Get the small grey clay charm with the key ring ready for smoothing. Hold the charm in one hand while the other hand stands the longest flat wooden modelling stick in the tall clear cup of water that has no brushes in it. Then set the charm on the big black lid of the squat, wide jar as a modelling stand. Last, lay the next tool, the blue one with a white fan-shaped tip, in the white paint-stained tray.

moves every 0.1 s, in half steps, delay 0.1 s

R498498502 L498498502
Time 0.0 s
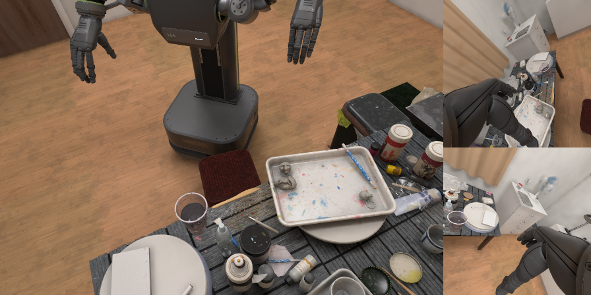C552 R417612407500600500465500406081t513490603i518589604m503590605r489590602l476588586e386572495 L537610412500600500535500594081t513510603i518411604m503410605r489410602l476412586e573588499

Lm500501500
Li498500500m500516499r500509501l500502501
Li497500500m500537488r500536496l502520506
Li496500500m501547468r502554473l505545497
Li497500500m502535463r502544457l506551473
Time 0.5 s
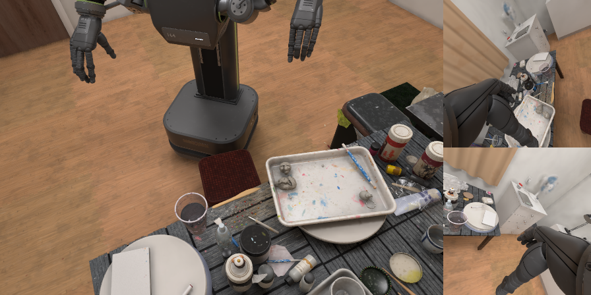C552 R417612407500600500465500406081t513490603i518589604m503590605r489590602l476588586e386572495 L537610412500600500535500594068t513510603i515411604m504448592r489447596l478435591e573588499

Lr502520462l504533460
hold
Lm500501494l500500488
Lr500500498l500499497
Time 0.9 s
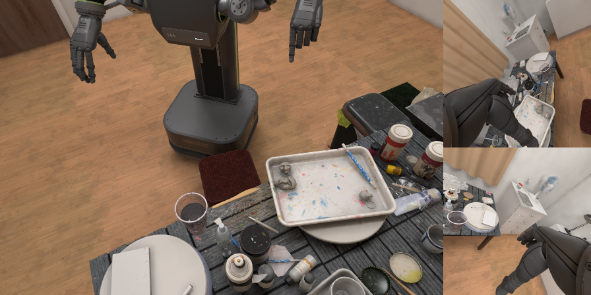C552 R417612407500600500465500406081t513490603i518589604m503590605r489590602l476588586e386572495 L537610412500600500535500594060t513511603i513412604m505464566r491467559l482468552e573588499

Rm500499500 Lm500500497r500500498l500499498
Ri498500500m500484499r500491501l500498501 Ll500500498
Ri496500500m500463488r500464495l502480506 Lr500500498
Ri496500500m501453468r502446473l505455497
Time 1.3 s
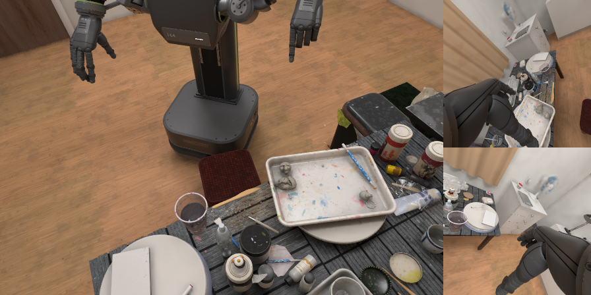C552 R417612407500600500465500406078t513490603i516589604m503571603r489576603l477582588e386572495 L537610412500600500535500594061t513511603i513412604m505464563r491467557l482467550e573588499

Ri497500500m502465463r502457456l506449473
Rl503468461 Lr500499499
Rl502490471
Rm500499494l501500488
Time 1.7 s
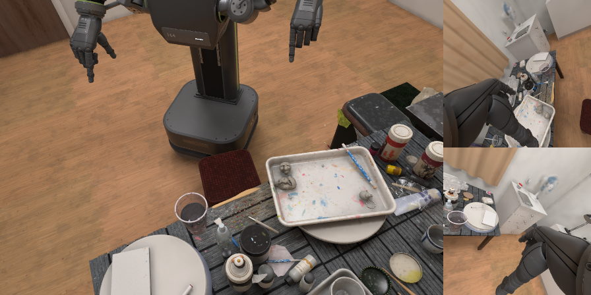C552 R417612407500600500465500406061t513489603i513589604m505537567r491533560l482533555e386572495 L537610412500600500535500594061t513511603i513412604m505464563r492466555l482468550e573588499

Rr500500496l501500495
Rm500500497r500500498l500500498 L501500496498502498500
Rr500500498l500500498 L510508468492506497500
Rr500500499 L526524420481514492500
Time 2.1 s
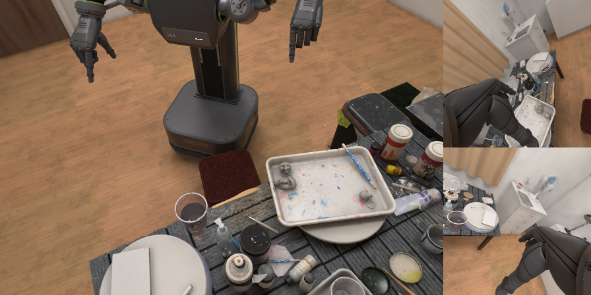C552 R417612407500600500465500406061t513489603i513589604m505536563r491533557l482533551e386572495 L537610410501600499536501593061t513511603i513412604m505464563r492466555l482468550e574589498

Rl500500499 L549554364470520486500
L577592322460524475500e519590388
Rr500501499 L609642304455522466500e521624382
L637690316458518457500e516650395
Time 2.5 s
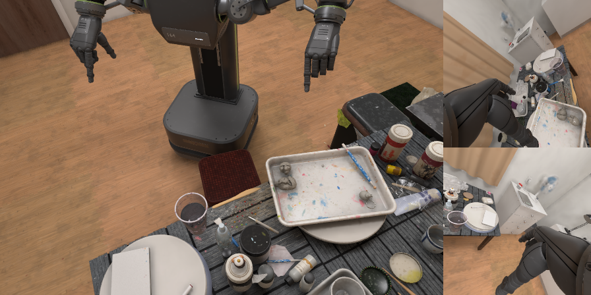C552 R417612407500600500465500406061t513489603i513589604m505536563r491533556l482533551e386572495 L549624383511597479549513586060t513511603i513412604m505464563r492466555l482468550e577602481

L656728352465512448500
L658740402476506445500
L639718449485502450500
Re500502498 L603662482493500461500e496592488
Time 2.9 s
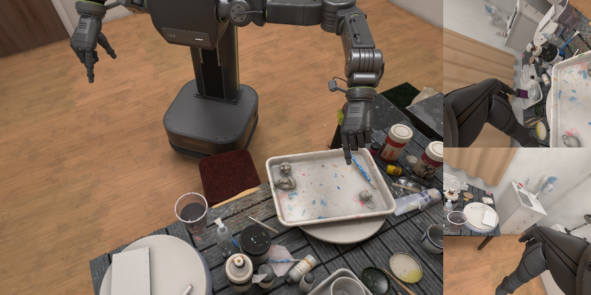C552 R417612407500600500465500406061t513489603i513589604m505536563r491534555l482533550e386572495 L576662362535587464557511581060t513511603i513412604m505464563r492466555l482468550e578627470

L558594498497500474500e497554496
L527540504
hold
hold
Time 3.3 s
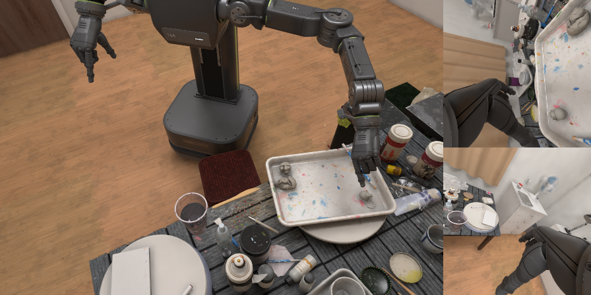C552 R417612407500600500465500406061t513489603i513589604m505536563r491534555l482533550e386572495 L584674361544582463558505581060t513511603i513412604m505464563r492466555l482468550e578634469

hold
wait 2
L499502504t500496501i500504501
L499508504t500491501i500509501
L499514504t500489501i500512501
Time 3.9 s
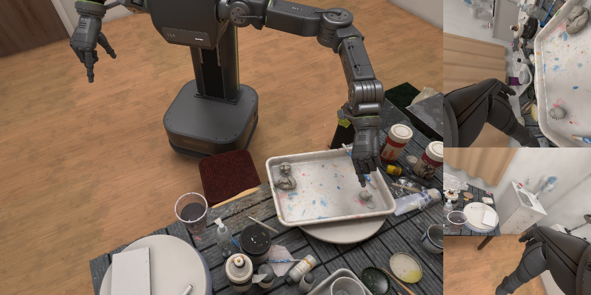C552 R417612407500600500465500406061t513489603i513589604m505536563r491534555l482533550e386572495 L584674361544582463558505581054t513506604i513417606m505464563r492466555l482468550e578634469

L499518506t500487500i500510499
L499522506t500488500i500510499
L499526506t500495500i499500500
L499528504t500489500i500511500m500500499r500500499l501499499
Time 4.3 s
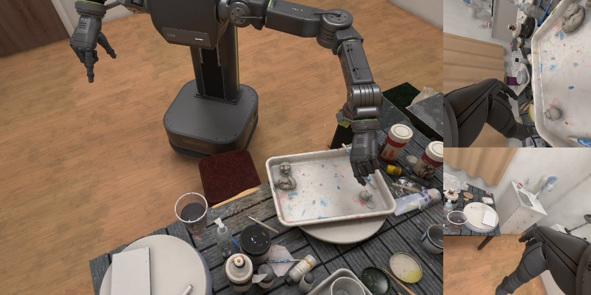C552 R417612407500600500465500406061t513489603i513589604m505536563r491534555l482533550e386572495 L584678362544582463558505581034t513493604i513429605m505464563r492466555l482468550e578635469

L499526504t500498500i500503500m500500499r500500501l501500500
L499522504t500497500i500504500m500499500
L499518504t500492499i500508499m500500499r500501500
L501514504t501480496i502520496m500500498r500500497l500500498
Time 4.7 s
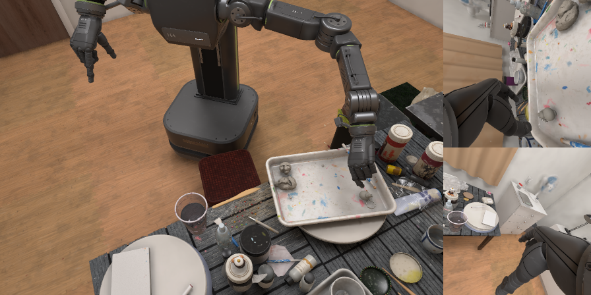C552 R417612407500600500465500406061t513489603i513589604m505536563r491534555l482533550e386572495 L584683362544582463558505581026t513487604i513435605m505463562r492466556l483468550e577638469

L501512504t500498500i500502500m500500501r500500499l500499500
Lt499507501i499492501r500500501
L499502504t499512502l500500501
Lr500500501
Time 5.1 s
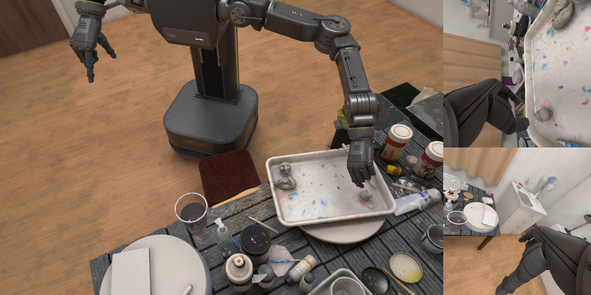C552 R417612407500600500465500406061t513489603i513589604m505536563r491534555l482533550e386572495 L584685362544582463558505581024t512486605i513436605m505463563r492467555l482467550e577640469

Li500498500
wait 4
L499496506
L499494506
hold
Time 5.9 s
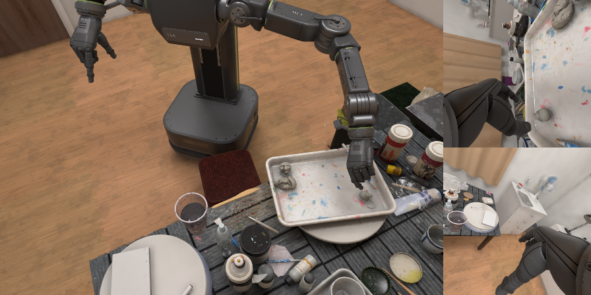C552 R417612407500600500465500406061t513489603i513589604m505536563r491534555l482533550e386572495 L584685362544582463558505581028t512488605i513434605m505463563r492467556l482467550e577638470

L499496504
hold
hold
hold
L504514501
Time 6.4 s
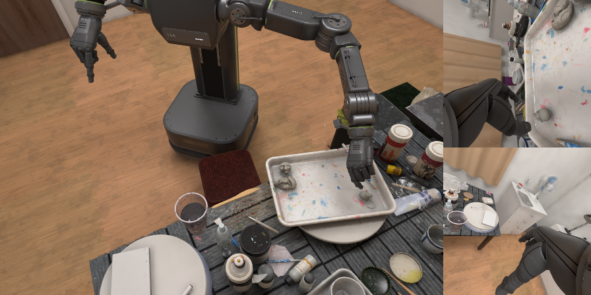C552 R417612407500600500465500406061t513489603i513589604m505536563r491534555l482533550e386572495 L584684362544582463558505581028t512488605i513434605m505463563r492467556l482467550e577638470

L510534499
L513552494
L515562492500498500500
L511558492
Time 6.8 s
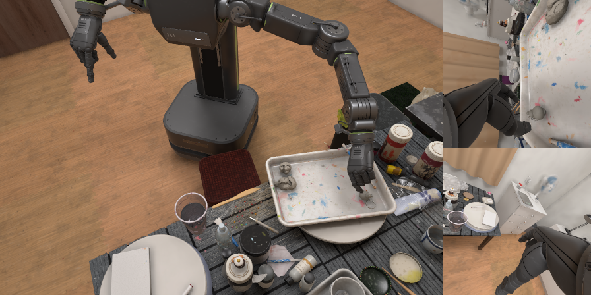C552 R417612407500600500465500406061t513489603i513589604m505536563r491534555l482533550e386572495 L586692361544582463558505581028t512488605i513434605m505463563r492467556l482467550e575646468

L507548495
L506536497
L504526497
L502516500
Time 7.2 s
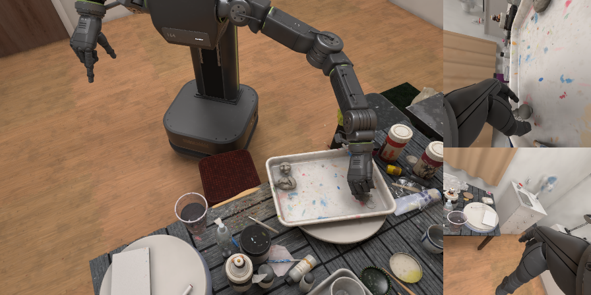C552 R417612407500600500465500406061t513489603i513589604m505536563r491534555l482533550e386572495 L587700360544582463558505582028t512488605i513434605m505463563r492467556l482467550e572653467

hold
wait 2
Lt500496500i500503500
Lt500494500i500505500
Lt500494500i500505500
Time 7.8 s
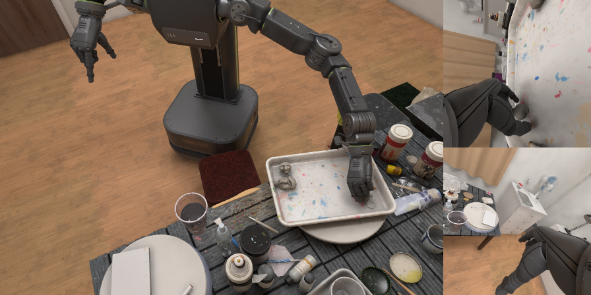C552 R417612407500600500465500406061t513489603i513589604m505536563r491534555l482533550e386572495 L587701360544582463558505582025t512487605i513435605m505463563r492467556l482467550e572653466

Lt500495500i500505500
Lt500495500i500505500
Lt500495500i500505500
Lt500494500i500505500
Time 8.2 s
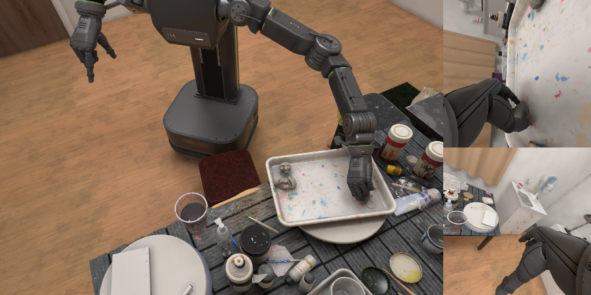C552 R417612407500600500465500406061t513489603i513589604m505536563r491534555l482533550e386572495 L587701360544582463558505582016t512480605i513441605m505463563r492467556l482467550e572653466

Lt500499500i500501500
Lt501495499i501505499m500500499r500500499l500500499
Lt501493498i501507498m500500497r500500497l500500498
Lt501491498i501509498
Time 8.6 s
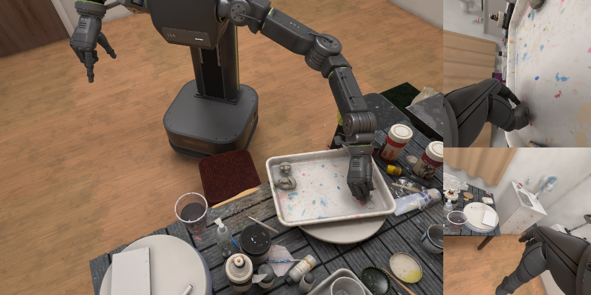C552 R417612407500600500465500406061t513489603i513589604m505536563r491534555l482533550e386572495 L587701360544582463558505582013t513478605i513442606m505463562r492467555l482467550e572653466

Lm500500497l501500498
Lm500500497r500500498l501499498
Lr500500498
Lm500500497r500500498l500500498
Lr500500498l500500498
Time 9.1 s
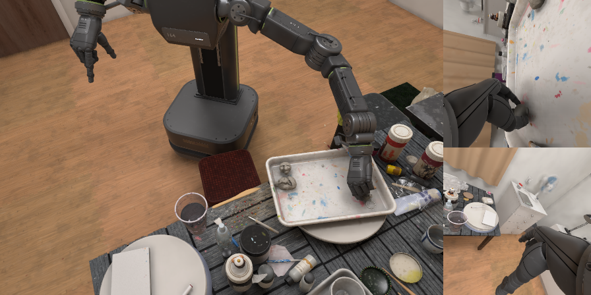C552 R417612407500600500465500406061t513489603i513589604m505536563r491534555l482533550e386572495 L587701360544582463558505582013t513478605i513443605m505463557r492467551l482467546e572653466

Lt501491498i501509498m500500498r500499498
R500508502499500496500t500505501i500495501 L498484502m500500498
R502522500503502492500t500511501i500490501 L499462504r500499499l500499499
R504542497506502483500t500512501i500487501 L493436507r500499499
R503558496509504475500t500513500i500487500 L485416510500500502500t501491498m500499499l500499499
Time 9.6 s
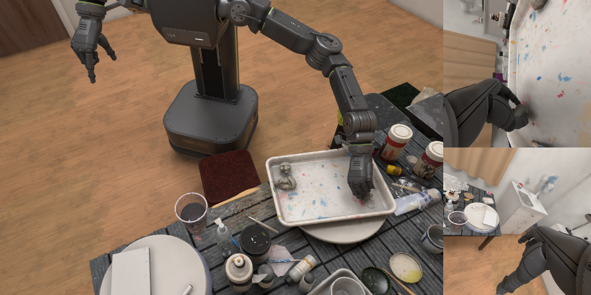C552 R417614407503600501464502407049t513497605i513581605m505536563r491534555l482533550e385573494 L587697360544582463558505582012t513478605i513444605m505463554r492466549l482466544e573650467

R503568494510504466500t500512500i500488500 L462410517501500504500i501509498r500499499
R503568494513506460500t500505500i500495500e463542477 L425414526501502508500e526352513
R501562494514506454500t501517499i501484499m500500498r500500498l500500498e459546477 L388430537502502512500t500490498m500500499r499499499l500500499e508314503
R499556496516506451500t500503500i500498500m500500499r501500500l500500499 L367444546504502516500e494330501
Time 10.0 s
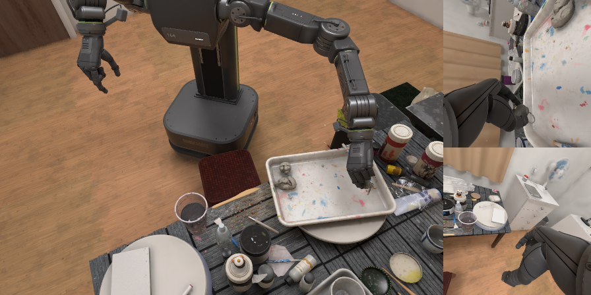C552 R419625406522597508464516408031t513509605i513568605m505536563r491534555l482533550e378580490 L580683362543583463558507581012t513478605i513444605m505462554r492465548l482465544e578628469

R497552496516506451500t500511499i500488499m500500499r500500499 L360454553506500517500
R497550496516506451500t499496500i499505500m500500501r500500501l501500501 L360454553506500517500
R497548496516508451500 L360452551504500518500
R497546496514508452500 L360448551502502518500
